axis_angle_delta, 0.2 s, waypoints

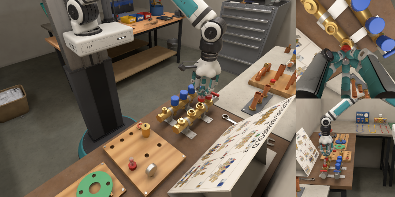R 660 214 152, 0 0 -100, 1 100 0, 13, tips 0 -14 147, 14 -4 147, 9 12 147, -8 12 147, -13 -4 147. Base. Camera 997 -326 585, -64 47 -61, 62 78 -5

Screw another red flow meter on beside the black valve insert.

position: 0.0 0.1 -0.1; gripper: 0.0; thumb: 0.0 0.2 -0.2; index: -0.4 0.1 -0.1; middle: -0.2 -0.3 -0.2; ring: 0.1 -0.3 -0.2; little: 0.3 0.0 -0.3
base: 0.0 0.0 0.0
